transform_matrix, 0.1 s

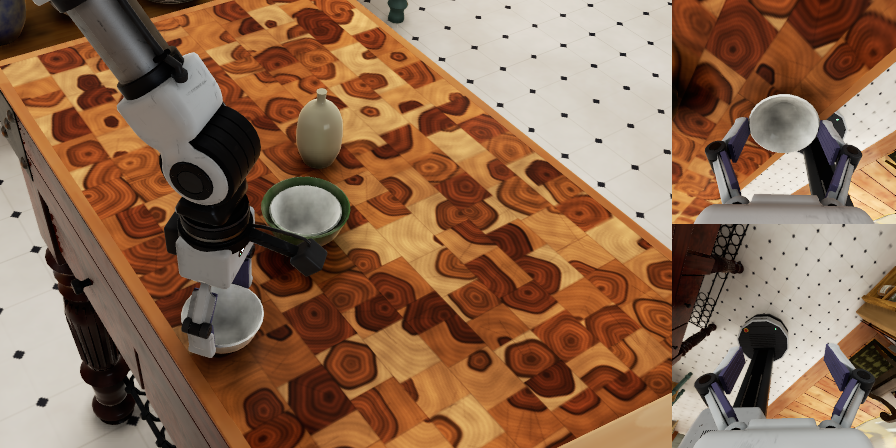R 564 -248 268, 0 0 -100, 0 -100 0, 96. L 575 309 39, 0 1 -100, 0 -100 -1, 85. Camera 817 -175 717, -18 68 -71, 95 31 6
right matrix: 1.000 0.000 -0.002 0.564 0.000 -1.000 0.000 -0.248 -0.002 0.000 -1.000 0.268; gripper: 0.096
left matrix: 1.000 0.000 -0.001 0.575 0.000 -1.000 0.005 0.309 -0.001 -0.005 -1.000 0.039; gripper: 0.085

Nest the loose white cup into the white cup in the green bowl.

right matrix: 1.000 0.000 -0.001 0.564 0.000 -1.000 0.000 -0.248 -0.001 0.000 -1.000 0.268
left matrix: 1.000 0.005 -0.002 0.576 0.005 -1.000 0.005 0.309 -0.002 -0.005 -1.000 0.051; gripper: 0.077
